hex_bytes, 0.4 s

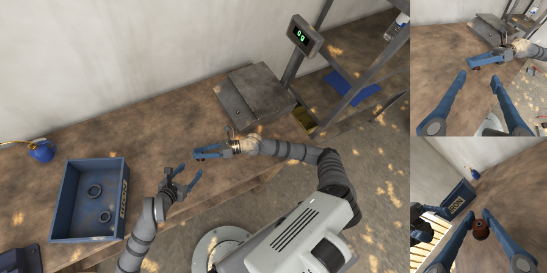R -10 981 444, -97 22 -9, 5 56 82, 18. L -33 923 340, 42 54 73, 90 -14 -41, 64. Camera 1057, 3 88 48, 100 -3 0

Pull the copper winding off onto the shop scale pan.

84A78079B7D886EB64FF28008008008008008007C1
